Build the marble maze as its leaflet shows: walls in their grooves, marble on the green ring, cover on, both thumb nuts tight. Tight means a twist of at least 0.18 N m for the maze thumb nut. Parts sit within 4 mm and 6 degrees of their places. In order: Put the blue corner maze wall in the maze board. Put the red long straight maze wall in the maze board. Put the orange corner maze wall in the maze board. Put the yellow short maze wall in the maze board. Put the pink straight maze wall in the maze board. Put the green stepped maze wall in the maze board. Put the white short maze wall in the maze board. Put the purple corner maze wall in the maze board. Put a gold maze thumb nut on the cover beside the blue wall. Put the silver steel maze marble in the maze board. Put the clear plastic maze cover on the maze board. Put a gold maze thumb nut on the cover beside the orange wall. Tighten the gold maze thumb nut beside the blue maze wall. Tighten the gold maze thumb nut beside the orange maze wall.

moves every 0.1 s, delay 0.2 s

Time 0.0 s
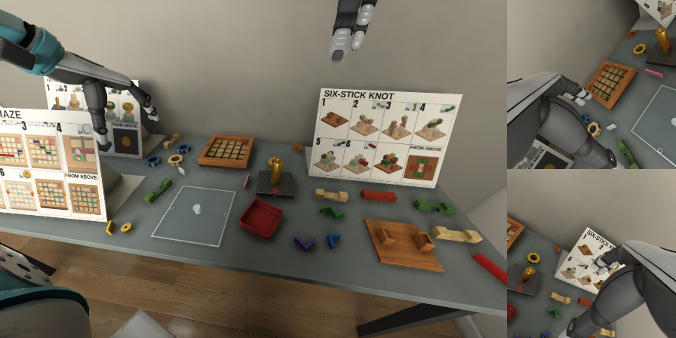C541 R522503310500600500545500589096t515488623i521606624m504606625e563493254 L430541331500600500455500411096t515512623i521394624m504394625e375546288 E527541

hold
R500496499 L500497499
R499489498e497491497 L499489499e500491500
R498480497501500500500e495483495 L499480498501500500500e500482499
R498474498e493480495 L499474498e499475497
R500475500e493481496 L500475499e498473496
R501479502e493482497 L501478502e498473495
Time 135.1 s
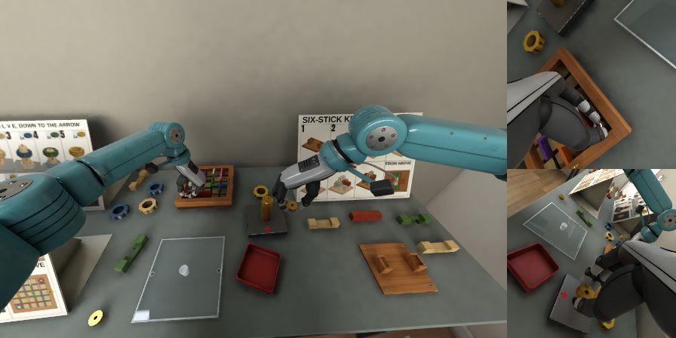C541 R519581311500600500401500511018t516529624i525563625m506562625e611538289 L439611345453588498412453496004t516467624i516441626m507456568e418549282 E486541

hold
L500501500
Rt500510498
hold
hold
Lt501498499i500503499
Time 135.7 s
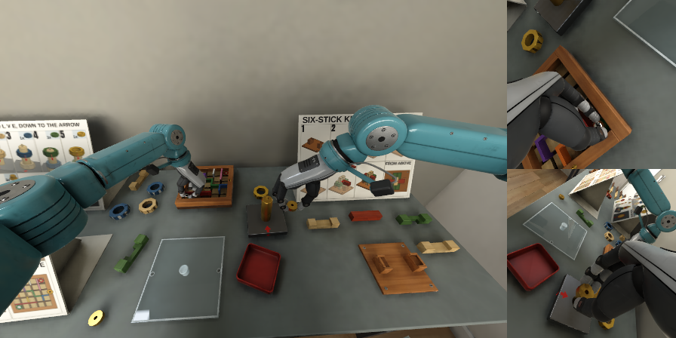C541 R519581311500600500401500511018t517529624i524563625m506562625e611538289 L439612345453588498412453496004t516467624i516441626m507456568e418550282 E486541

Lt500499500i500501500
Lt500501500i500499500
Lt500502500i500498500
Lt500502500i500497500
L500498500t500503500i500497500
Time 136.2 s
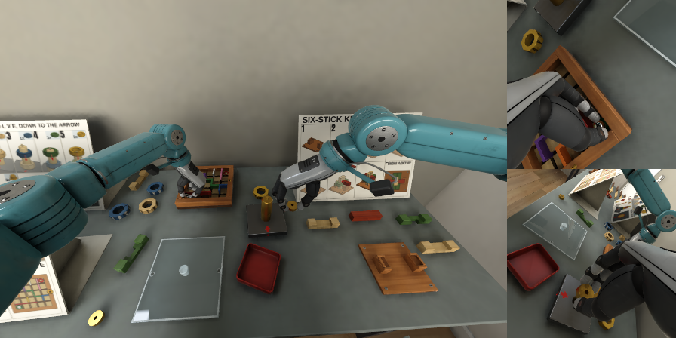C541 R519581311500600500401500511018t516529624i524563625m506562625e611538289 L439612345453588498412453496005t516468624i516440626m507456568e418550282 E486541

L500488500t500504500i500496500
L500478500500500498500t500502500i500496499m500500502e494486500
L499479499500500492500t499500500i499498499m500501503
L498486498500500485500m500501504
L496490497501500478500t500499500m500501503
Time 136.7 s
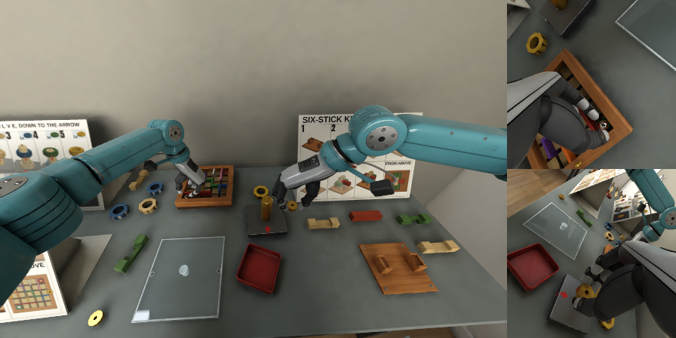C541 R519581311500600500401500511018t516529624i524563625m506562625e611538289 L439608345454589498411454495011t516472624i516436626m507456569e417547282 E486541

L496490496501500475500m499500502
Rt499511497i499495499 L497491495501500476500m499499502
L498493494501500480500
L500495490501500488500
L502496486500500495500
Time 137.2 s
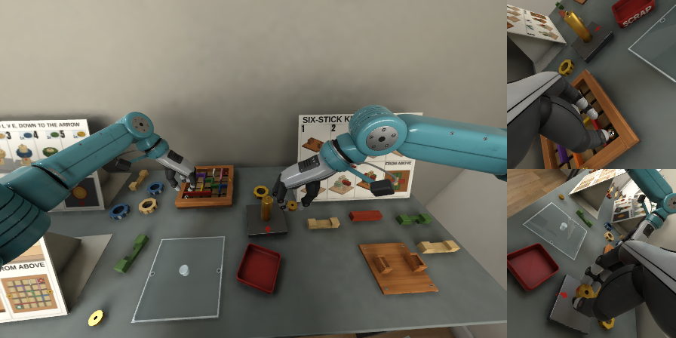C541 R519581311500600500401499511018t516529624i524563625m506562625e612538289 L439602343489599499401489495011t515471624i515435625m506457573e405550277 E486541

L503497490
L501499496
hold
hold
hold
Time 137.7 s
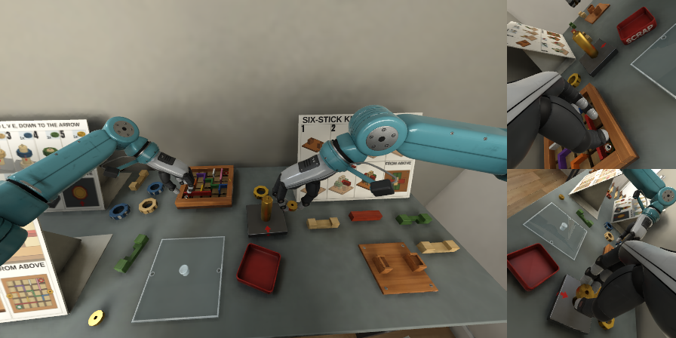C541 R519581311500600500401499511018t515529624i524563625m506562625e611538289 L440600339500600500400500495011t515471624i515435625m506456574e398553273 E486541

Lt500501501i500498501m500500501
Lt500510502i500488502m500500511
Lt500524502i503475502m499486535
Lt500534499i507468499m498463547
Lt500529497i506472497m500443538
Lt500520496i506484497m502455517
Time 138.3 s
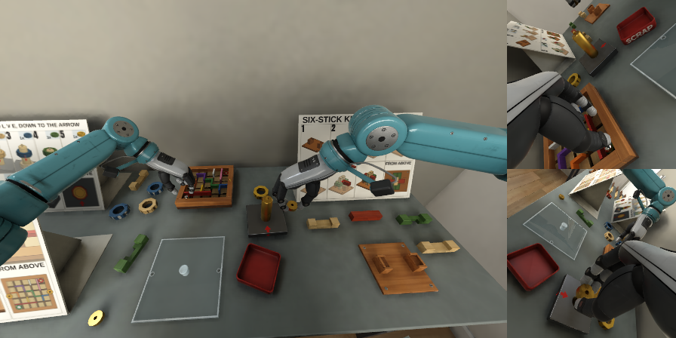C541 R519581311500600500401500511018t515529624i524563625m506562625e611538289 L440600339500600500400500495027t515481626i515423627m506456588e399553273 E486541

Li503493498m502471503
Lm501487499
hold
hold
hold
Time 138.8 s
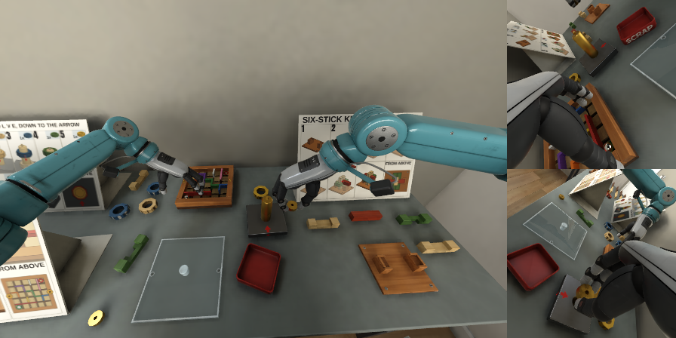C541 R519581311500600500401500511018t515529624i524563625m506562625e611538289 L440600339500600500400500495096t515512623i523395624m506396626e399553273 E486541

hold
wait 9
L503501488t500489502i500509501m500505500
Rt501511497i498494499m501496499 L506502476500498500500t500483502i500515501m500511500e476503482
L507502467500492500500t500483501i500515501m500512500
L508502463500485500500t500488500i500512500m500512500
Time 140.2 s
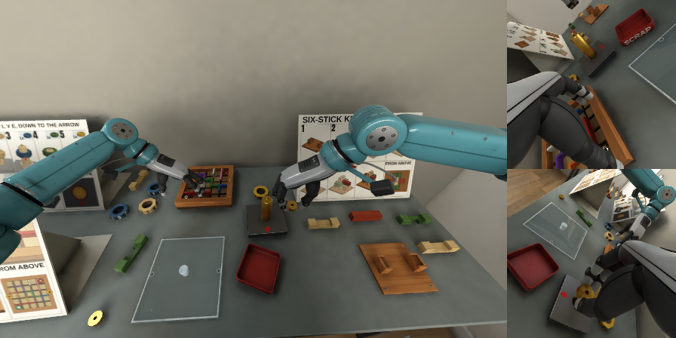C541 R519581311500600500401499511018t515529624i524563625m506562625e611538289 L440600335500600500400500495094t515507624i523400625m506396625e397553271 E486541

L510504457500480500500t500489500i500512500m500512500
L511503453500477499500t500487500i500512500m500512500
L512503450499476499500t500487500i500512500m500512500
L512503450499477499500i500505500m500512500e477493467
L512504452499478499500t500498500i500505500m500510500e482496471
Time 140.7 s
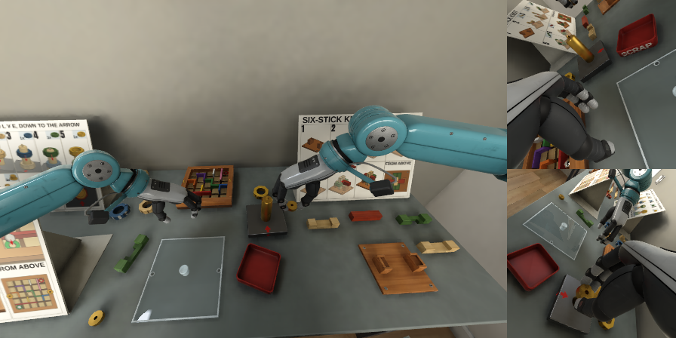C541 R519581311499600500401499511018t515529624i523563626m507563626e612538289 L445602314499600501407499463052t515485625i523421625m506416625e379555254 E486541

L512504455499478499500t500498500m500505500
L510507464499480499500t500500499i500501500m501500500
L507510474500484499500t500496500i500502500m500501500
L504514482500491500500t500500499i500501500m500501500
L503515488500496500500t500497500i500502500m500502500
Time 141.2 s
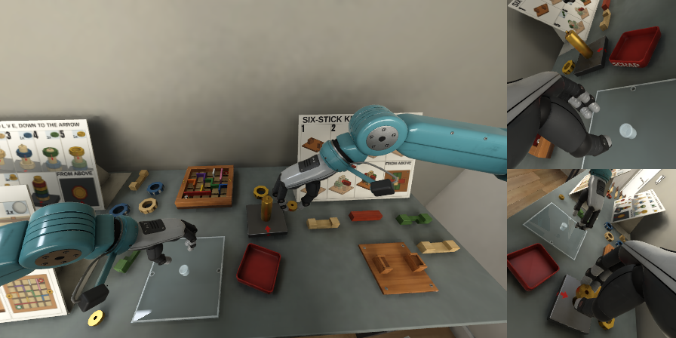C541 R519581311500600500401499511018t515530624i523563626m507563626e611538289 L451604292500600500428500431038t515479624i523427625m507426625e370555240 E486541

L501510494t500501500i501500500m500501500
hold
L500500500i500499500
hold
hold
L500506501
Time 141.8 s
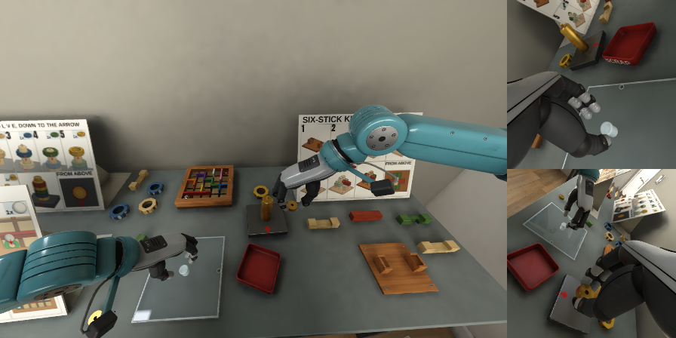C541 R519581311500600500401500511018t515530624i523563626m507563626e611538289 L452609287500600500432500426036t515478624i524428625m506428625e370558237 E486541

L500513501499499500500
L500515500
Rt502510497m499494498 L500514500
L500513500
L500512500
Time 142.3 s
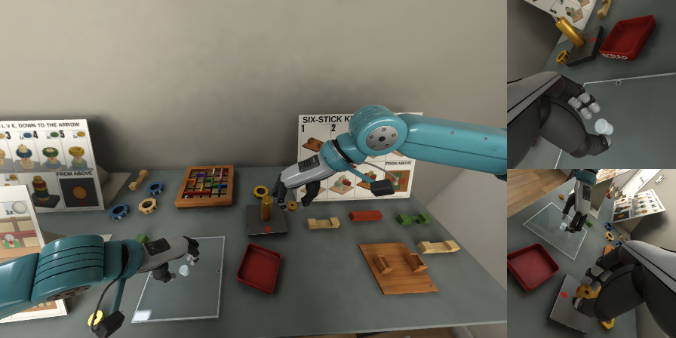C541 R519581311500600500401500511018t515529624i523563626m507563626e611538289 L452614287500600499433499426036t515479624i524428625m506428625e371560237 E486541

L500507500
L500502500
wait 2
Lt500496500i500505500m500505500
hold
Lt500496500i500505500m500505500
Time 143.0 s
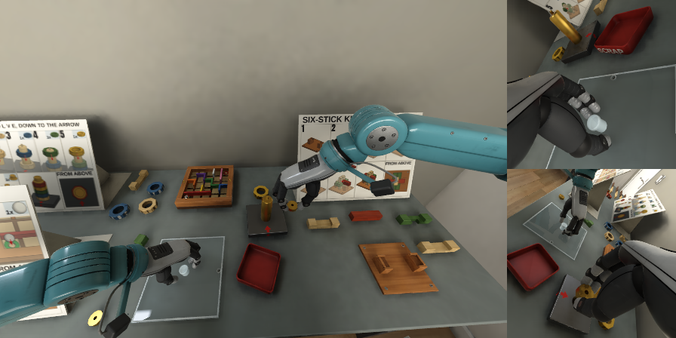C541 R519581311500600500401500511018t517529624i523563626m506562625e611538289 L451618287500600499433499426036t515479624i524428625m506428625e371563236 E486541

Lt500496500i500505500m500505500
Rt499511498i500494498m500496499 Li500505500m500505500
Lt500497500i500506500m500505500
Lt500497500i500506500m500505500
Lt500496500i500506500m500505500
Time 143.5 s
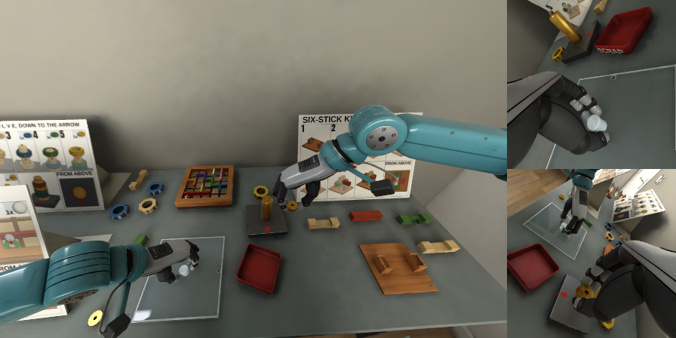C541 R519581311500600500401500511018t516529624i523563626m506562626e611538289 L451618287500600499433500426023t515473624i524435626m506435625e371563236 E486541

Lt500496500i500506500m500505500
Lt500496500i500501499m500505500
Lt499500500i500502499m500501500
Lt500496499i499504499m500502499
Lt500495498m500502498
hold
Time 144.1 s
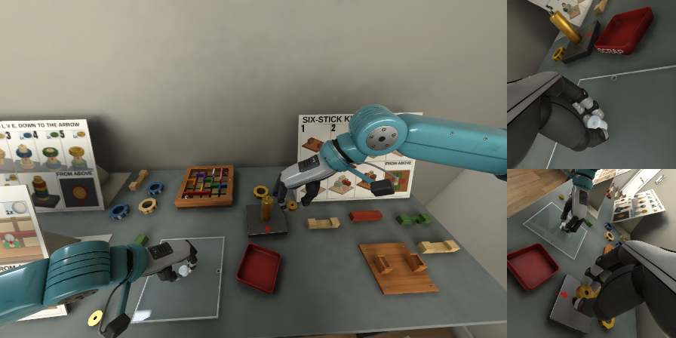C541 R519581311500600500401500511018t515529625i524562626m506562626e611538289 L452618287500600499433500426013t515470625i524442625m507442626e371563236 E486541

Lt500496499i500503499
Rt502511497m500495497
hold
hold
L500487501t501495499
L500472502
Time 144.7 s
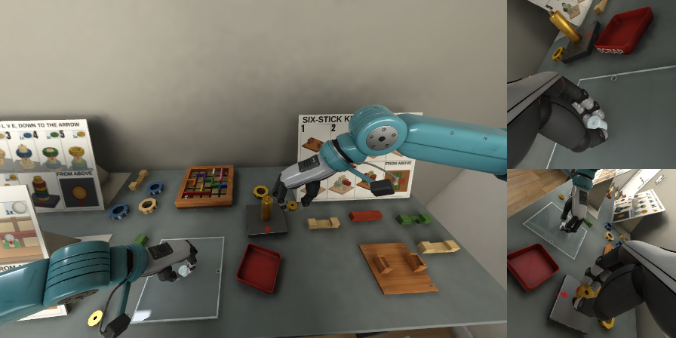C541 R519581311500600500401500511018t516529625i524563626m506562625e611538289 L452618287500600499433500426012t515469624i524443626m507442625e371563236 E486541

L499459507t501494499i499504499e497478508
L499455513t501493499e498475512
L500460522m500503499
L502470530
L502483541i499505498
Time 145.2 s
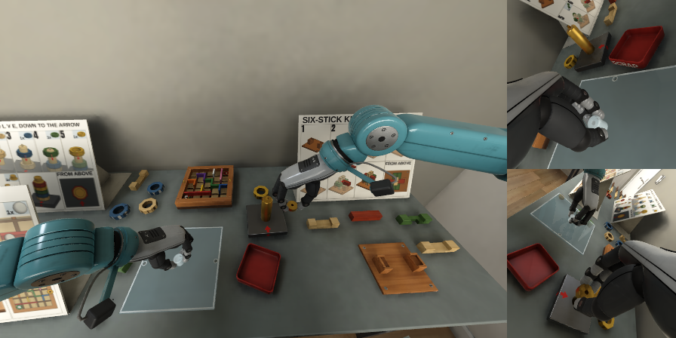C541 R519581311500600500401500511018t516529625i524563626m506562625e611538289 L451605290500600500433500426012t516469624i524443626m507442625e370555239 E486541

L501494550
L500499554
L500499554
L500499554e522498528
L501500554e525497528
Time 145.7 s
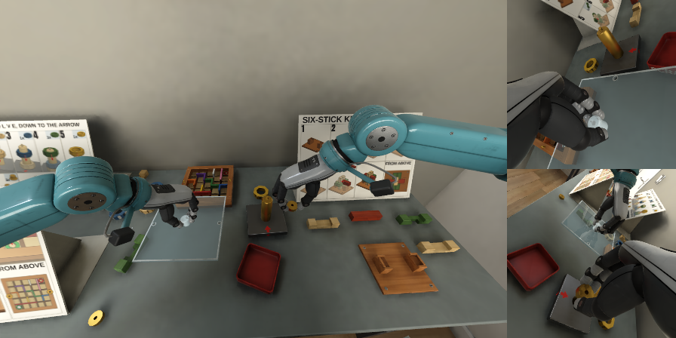C541 R519581311500600500401500511018t516529625i524563626m506562625e611538289 L452595313500600499433499426011t515469625i524443626m507442625e377552253 E486541

L501500554e528498528
L500500554e531499528
L500500553e534498527
L500501551e538497526
L500506543
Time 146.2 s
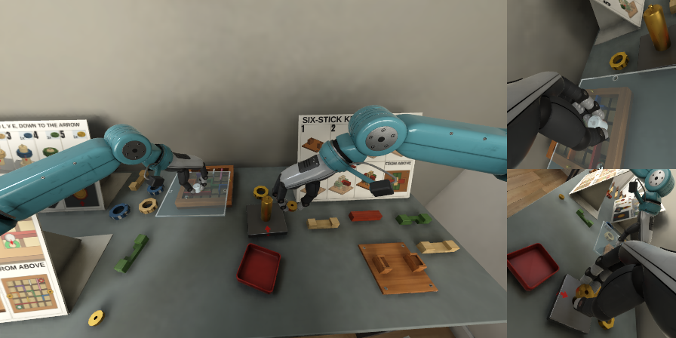C541 R519581311500600500401500511018t516529625i524563626m506562625e611538289 L452595341500600498433499426011t515469625i524443626m507442625e391551268 E486541

L500512534
L500517520
L500518508
L499513502
hold
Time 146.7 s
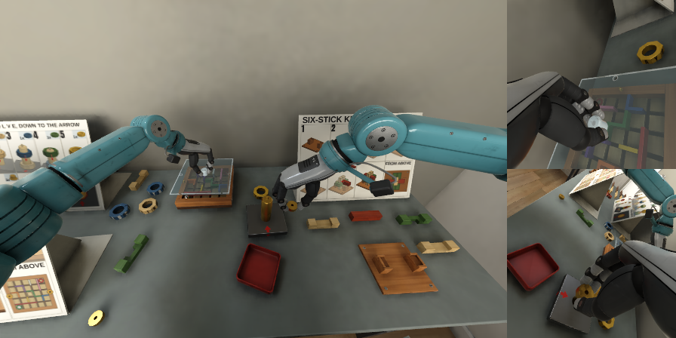C541 R519581311500600500401500511018t516529625i524563626m506562625e611538289 L452598360501600499433499426011t515469625i524443626m507442625e409552278 E486541

hold
Lt502493498i499504499
hold
L499501500501499500500
L500503500502498500500
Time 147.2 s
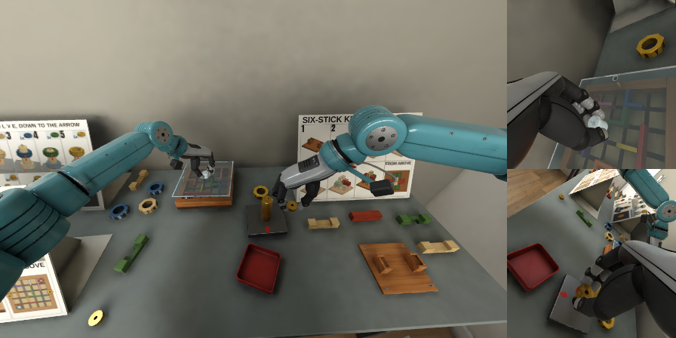C541 R519581311500600500401500511018t516529625i524563626m506562625e611538289 L452602362500600499433500426011t516469625i524443626m507442625e410553279 E486541

L500505500502498500500
L500504500502498499500
hold
L500501500500500500500
L500502500
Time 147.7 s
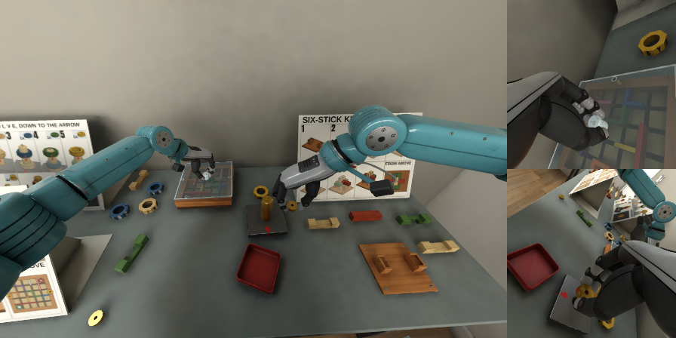C541 R519581311500600500401500511018t516529625i524563626m506562625e611538289 L452604362500600502435502424011t516468624i525443626m507442625e409555277 E486541

L500503500
Rt500511497m500496499 L500503500
L500503500
L500505500
L500506500
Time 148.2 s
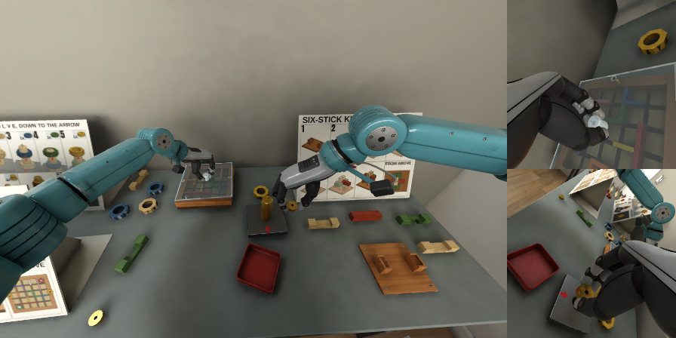C541 R519581311500600500401500511018t516529625i524563626m506562625e611538289 L452605362500600502435502424011t516469624i525443626m507442625e409556277 E486541

L500499500t500493498m499501500
hold
hold
hold
hold
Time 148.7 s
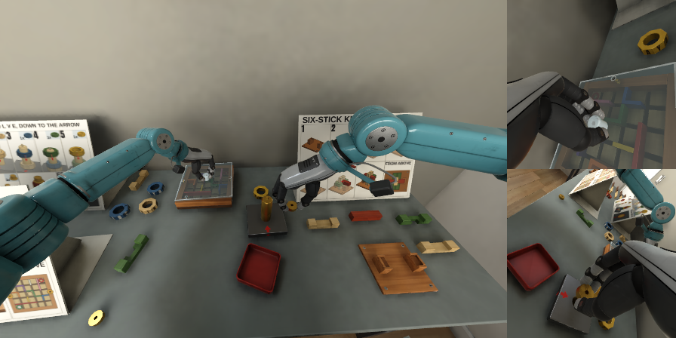C541 R519581311500600500401500511018t515530625i524563626m506563626e611538289 L452605362500600502435502424011t516469624i524443626m506442625e409556277 E486541

hold
L499496500
L499493500
L500493500
hold
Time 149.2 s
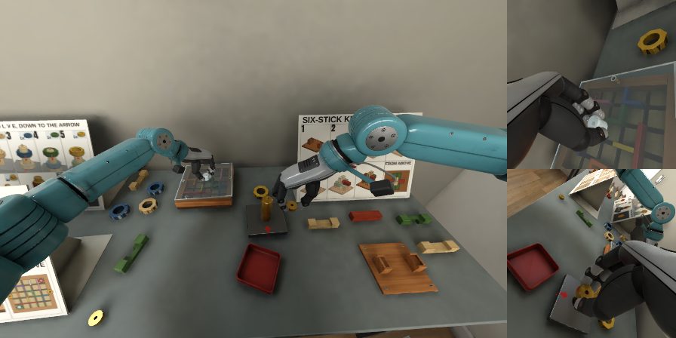C541 R519581311500600500401500511018t515530625i524563626m506563626e611538289 L452605362500600502435502424011t516468624i524443626m506442625e409555277 E486541

hold
hold
L500500499502501500500
L500502499505502499500
L499502498505503498500
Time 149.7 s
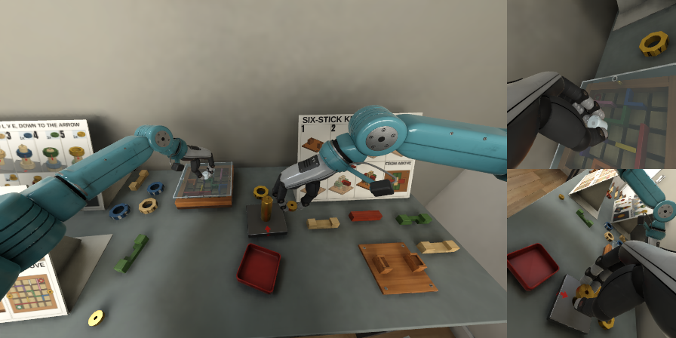C541 R519581311500600500401500511018t515530625i524563626m506563626e611538289 L452604362500600502435502424011t516468624i524443626m506442625e408555277 E486541

Rt502510497m500495498 L499502499
L500501500
L501502500
L500502500
L500503500
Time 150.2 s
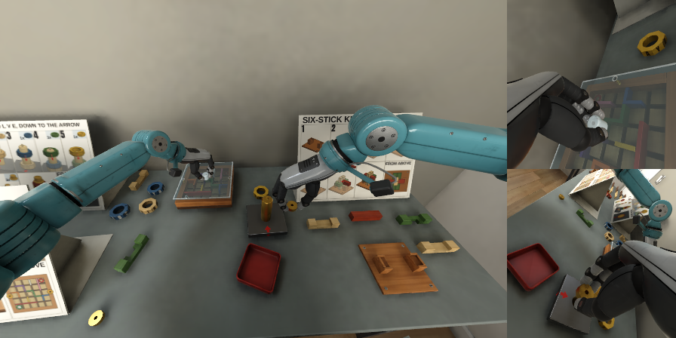C541 R519581311500600500401500511018t516529624i524563626m506563626e611538289 L452605361502600507433507426011t516468624i524443626m506442625e406557276 E486541

L500503500
L500504500
L500503500
L500503500
L500502500
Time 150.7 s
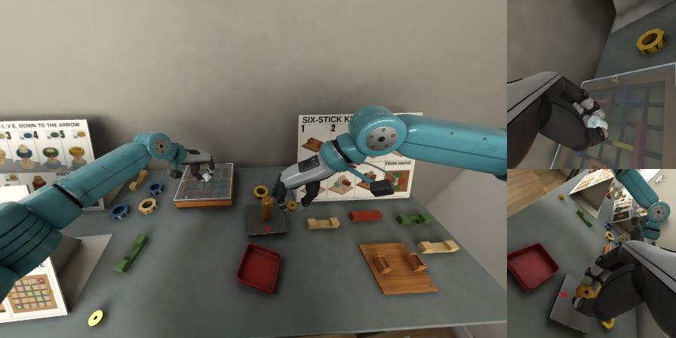C541 R519581311500600500401500511018t516529624i524563626m506562625e611538289 L452606362502600507433507426011t516468624i524443626m506442625e406558276 E486541

L501502499
L501501500t500493498i498505498m500502499
L500500500
hold
hold
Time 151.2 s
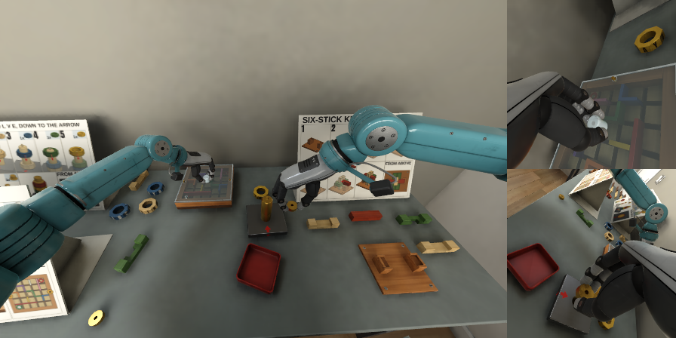C541 R519581311500600500401500511018t516529624i524563626m506562625e611538289 L452608361502600507433507426011t516468624i524443626m506442625e407559276 E486541

L500500500t500497499i500503499
L500500500500499500500t501500500i501500500m500500501
Lt500501500i500499500m500499500
Lt500501500i499498500m500498500
Lt500502500i499497500m500497500
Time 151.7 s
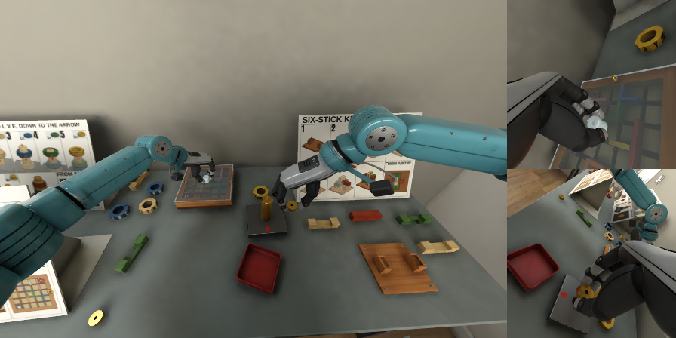C541 R519581311500600500401500511018t516529624i524563626m506562625e611538289 L452608361502600507433507426012t515469624i524442626m506442626e407559276 E486541

L500498500t500503500i500497500m500497500
L499486499t500508500i500489500m500490500
L497474495500501500500t500510500i500487500m500488500
L492472481500504500500t500506500
L485479465499506501500
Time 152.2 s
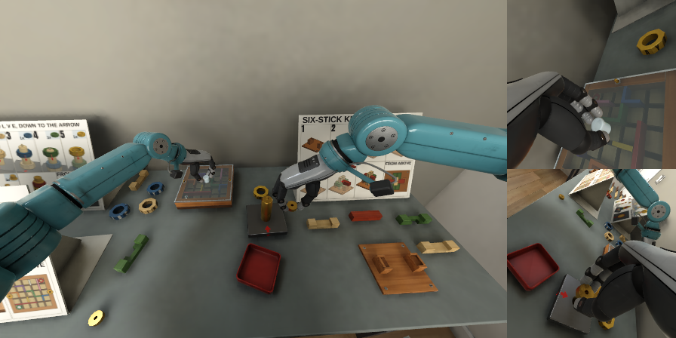C541 R519581311500600500401500511018t516529624i524563626m506562625e611538289 L452604361502600508433507426026t515475624i524435626m506435626e406558275 E486541

L480489455499506501500e457495472
L478497450498507500500
L478500449498507500500
L478501449498507500500
L478501448498507500500
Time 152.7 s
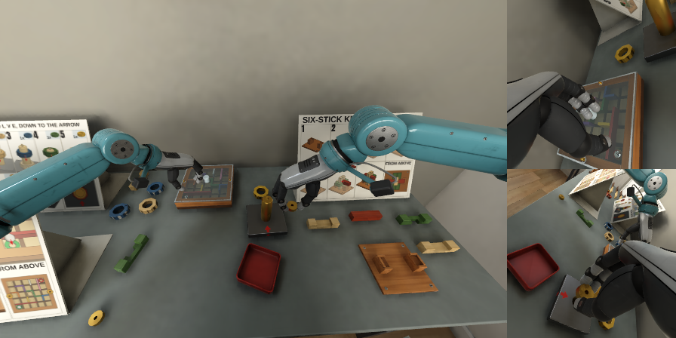C541 R519581311499600500401499511018t516529624i524563626m506562625e611538289 L443596341502600507426506433038t515479624i523427626m506427626e388554264 E486541

L477501448498507500500
L478501448498507500500
L478501449498507500500e477492456
L478501449498507500500e480489455
L478501449498507501500
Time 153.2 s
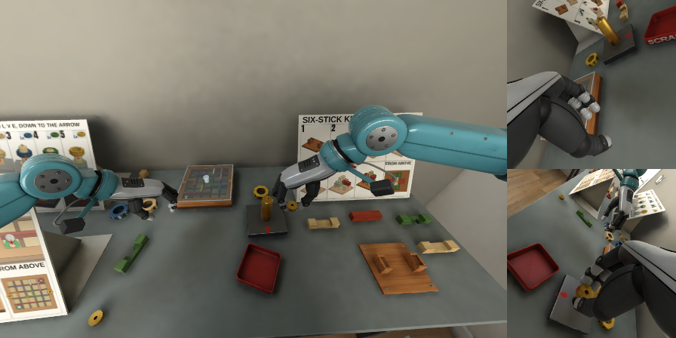C541 R519581311499600500401499511018t516529624i524563626m506562625e612538289 L432596314502600505418504443038t515479624i523427626m506427626e372554243 E486541

L478501448497507501500
L478501449498507500500
L478501449498507500500
L478501449498507501500
L478504451498507501500
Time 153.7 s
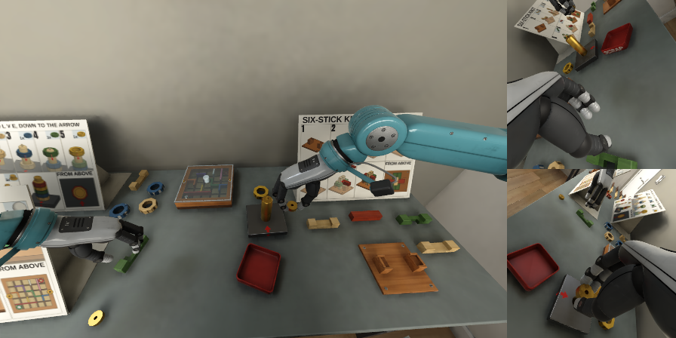C541 R519581311499600500401499511018t516529624i524563626m506562625e612538289 L420597287501600503412503453038t515479624i523427626m506427626e363548217 E486541

L480510455498507500500
L486520467498506500500
L492528481499505500500
L496528492499503500500
L498523497
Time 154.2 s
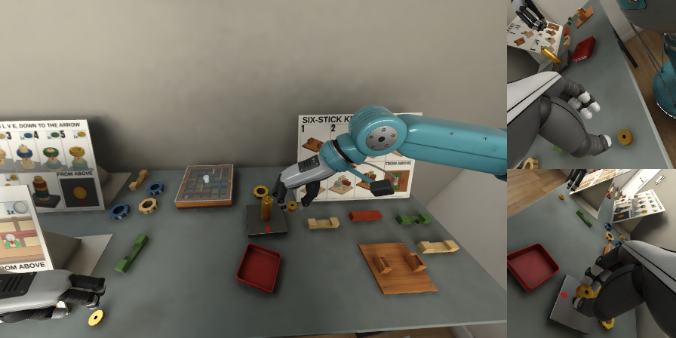C541 R519581311499600500401499511018t516529624i524563626m506562625e611538289 L411602266501600501407501463038t515479624i523427626m506427626e364539195 E486541

L500513499
L500504500
hold
hold
hold
L500506501
